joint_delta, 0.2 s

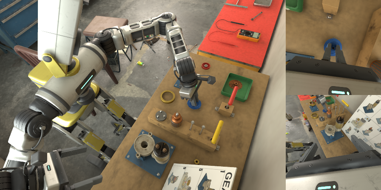R joints 12 65 38 135 -65 88 -22, 313 -243 216, 47 67 -58, 88 -40 25, 110. L joints 92 47 -89 105 -103 82 54, 502 192 37, 31 -2 -95, -7 -100 0, 15. Torso joints 281. Base. Camera 559 -257 731, -34 46 -82, 88 46 -11

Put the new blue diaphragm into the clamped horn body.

R500500501500500500500500 L533500522498531543511495 B500500500
